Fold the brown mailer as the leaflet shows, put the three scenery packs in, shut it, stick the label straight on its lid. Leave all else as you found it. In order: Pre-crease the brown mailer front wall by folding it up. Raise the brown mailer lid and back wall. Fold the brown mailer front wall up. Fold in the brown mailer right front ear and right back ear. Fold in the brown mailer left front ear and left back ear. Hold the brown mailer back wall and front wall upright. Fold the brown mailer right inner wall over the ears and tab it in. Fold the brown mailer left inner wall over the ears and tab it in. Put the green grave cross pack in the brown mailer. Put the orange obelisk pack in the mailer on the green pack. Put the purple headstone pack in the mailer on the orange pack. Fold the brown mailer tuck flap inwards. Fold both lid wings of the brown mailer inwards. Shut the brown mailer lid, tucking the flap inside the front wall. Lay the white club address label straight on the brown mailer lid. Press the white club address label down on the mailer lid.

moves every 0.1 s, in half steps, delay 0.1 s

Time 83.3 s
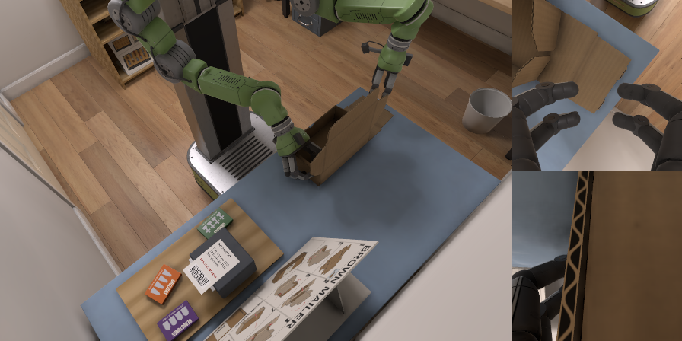C558 R521727384546567442574507567005t518492628i518513626m482512629r482490629e426683460 L575713448484598485540520589036t518526631i518474631m482474631r482526631e526668504

R494520499 L495502493498538490500
R494520501 L495502493498538490500
Re492516503 L495502495500536490500e497516494
L495506495500534490500
L495512493499530492500
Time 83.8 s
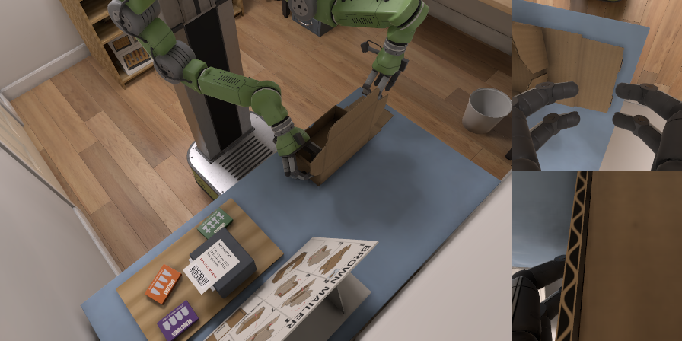C558 R521727384546567442574507567005t518492628i518513626m482512629r482490629e426683460 L574714447488599489567517573036t518526631i518474631m482474631r482526631e525671503

L497528496499520496500
L500546498500510498500
L500558500
L500560500
L500544500
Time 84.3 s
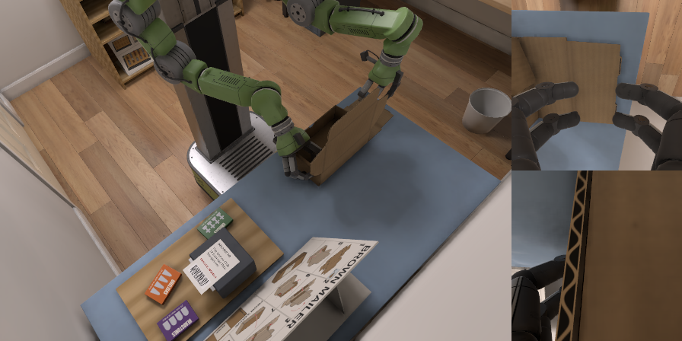C558 R521727384546567442574507567005t518492628i518513626m482512629r482490629e426683460 L574726446488599489574516566036t518526631i518474631m482474631r482526631e524676503

hold
hold
L498500500
Lt500501500i500499500m500499500r500501500
L502506502t500502500i500498500m500498500r500502500
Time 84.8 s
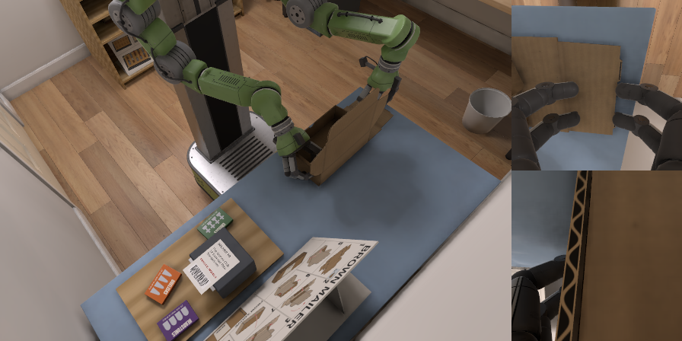C558 R521727384546567442574507567005t518492628i518513626m482512629r482490629e426683460 L574729447489599489574516566036t518526631i518474631m482474631r482526631e524677504

L507514505500498500500
L507518505
L504516501
L500510500
hold
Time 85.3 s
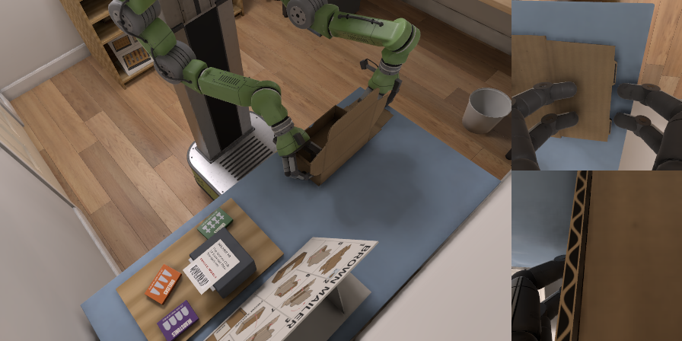C558 R521727384546567442574507567005t518492628i518513626m482512629r482490629e426683460 L575732447489599489573515567039t518527630i518472631m482472631r482527630e524678504

hold
L495502497r500501500
L491502493
L488502492
L488502490t500501501
L488502490
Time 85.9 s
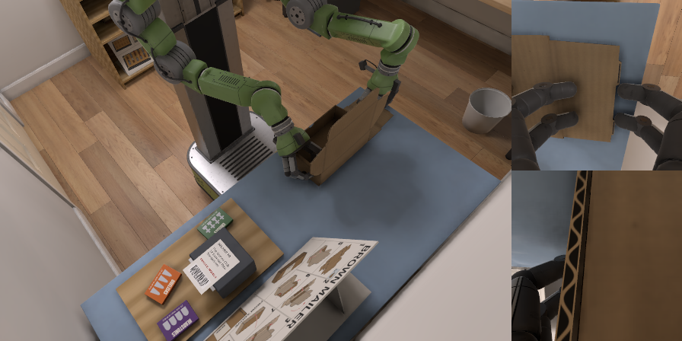C558 R521727384546567442574507567005t518492628i518513626m482512629r482490629e426683460 L574732446489599489573515567040t518528630i518472631m482472631r482528630e524678504

L488500490
L488494492497500505500t500498500r500498500
L491484493493500507500t500499500i500503499m500503499r500496499
L493472493488500514500t500492497i500512495m500512495r500486494
L493464493483500519500t500486494i500520490m500520491r500477489
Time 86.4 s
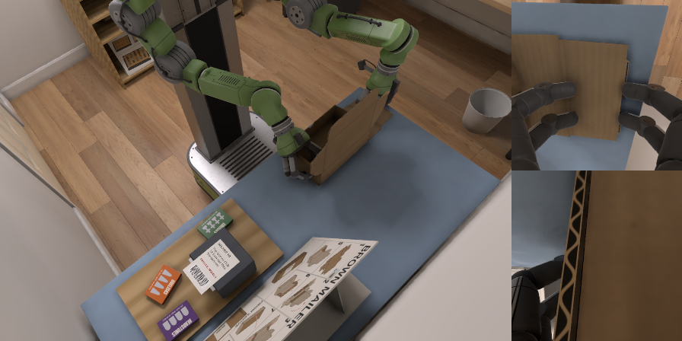C558 R521727384546567442574507567005t518492628i518513626m482512629r482490629e425683460 L573730446486598487572519566044t518533632i518473630m482473630r482533632e524677504

L490460492479500522500t500482492i500521489m500521489r500472486
L486460488479500522500t500485494i500510496m500510496r500477491
L486462488481500522500t500506503i500483508m500483508r500510506
L488462488483502519500r500519510
L483464485488502514500m500482507
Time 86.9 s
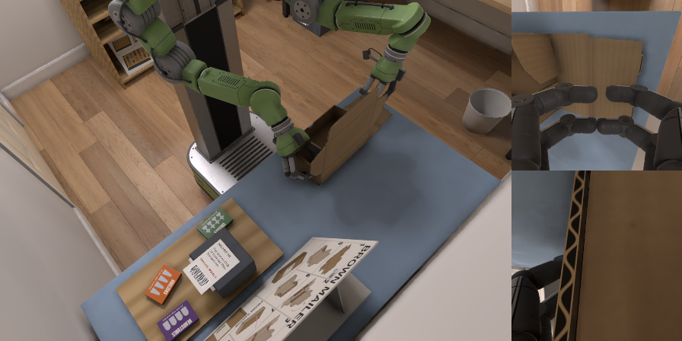C558 R521727384547567442574507567005t518492628i518513626m482512629r482490629e425683460 L570719443469590471567543561020t518521628i518485627m482485627r482515626e528673506

L481470483492500510500t500500502i500496502m500496502r500504503
L498492498t500503501i500495501m500495501r500505501
L520518519m500496500
L531538529t500504500i500496500
L531542527502500498500
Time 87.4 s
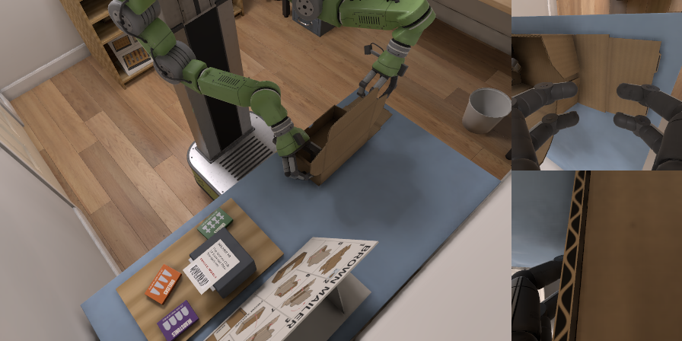C558 R521727384547567442574507567005t518492628i518513626m482512629r482490629e425683460 L570717443464587466564550558042t518529631i518471631m482471631r482529631e530672506

L519528517
hold
hold
L498500498
L498502498502500498500i500502500m500502500r500498500
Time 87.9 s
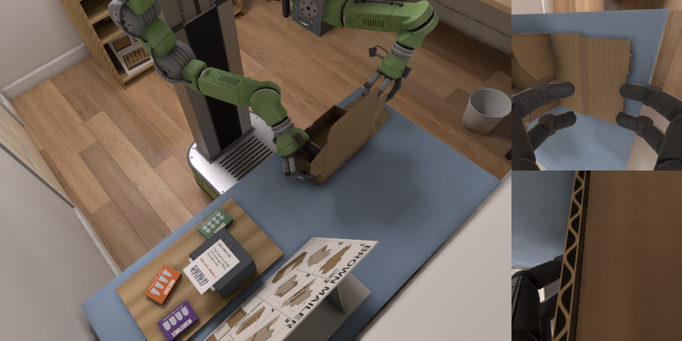C558 R521727384547567442574507567005t518492628i518513626m482512629r482490629e425683460 L574722446465587467565548559044t518530631i518470631m482470631r482530631e530673507

L498508500510500490500t500501501i500503499m500503499r500497499
L498516502517498483500t500498500i500502500m500502500r500498500
L498518502523498478500
L498518502522500476500
L498518502522500476500
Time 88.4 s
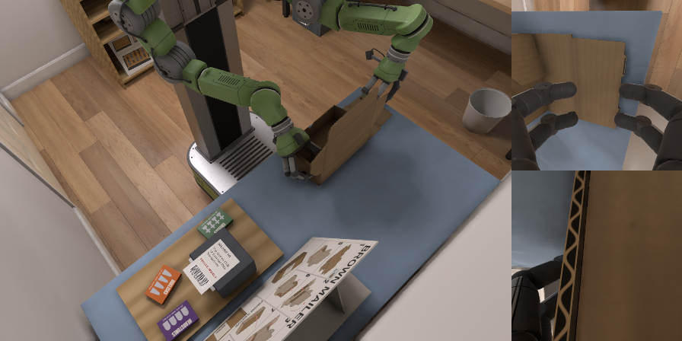C558 R521727384547567442574507567005t518492628i518513626m482512629r482490629e425683460 L574726447476595478569532564041t518529631i518472631m482472630r482528631e527675505

L498520502521498478500
L498520500514498485500
L498522500
L500518500
L500514500
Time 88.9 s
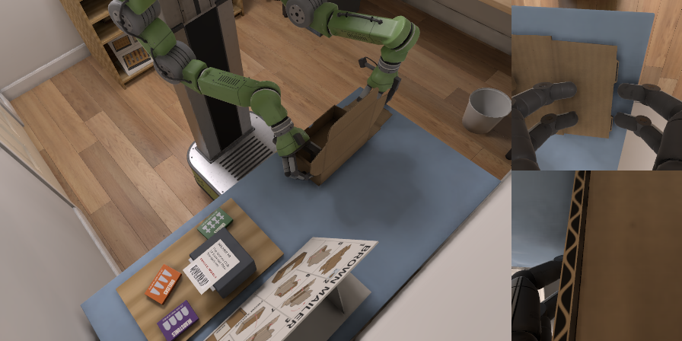C558 R521727384547567442574507567005t518492628i518513626m482512629r482490629e425683460 L574731448488599490572515568040t518528631i518472631m482472631r482528631e524677504

L495508497
L491506493
L488506490
L488506490
L488506490
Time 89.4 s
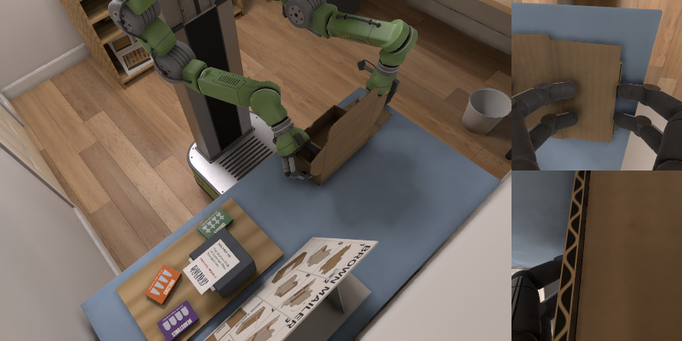C558 R521727384547567442574507567005t518492628i518513626m482512629r482490629e426683460 L573732447489599490572515568041t518529630i518472631m482472631r482528630e523678504

L486504490
L488500490t501497500
L488496492495500505500t500495499i500504499m500504499r500495499
L491488493492500510500t500489496i500512496m500512496r500485495
L491480493490500512500t500483493i500520491m500520491r500476489
